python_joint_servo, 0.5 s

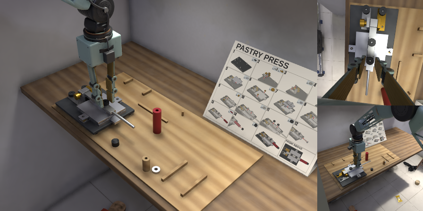R joints 0 55 76 1 49 -87, 972 -1 107, 0 1 -100, 100 -6 0, 34. Torso joints 153. Base. Camera 382 -864 844, 56 57 -60, 71 -70 0
arm.servo_j([0.003, 0.957, 1.328, 0.009, 0.857, -1.517])
arm.gripper.move(0.034)
torso.move(0.153)
base.move(0.000, 0.000, 0.000)

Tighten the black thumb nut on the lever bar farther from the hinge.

arm.servo_j([0.002, 0.956, 1.330, 0.005, 0.853, -2.332])
arm.gripper.move(0.033)
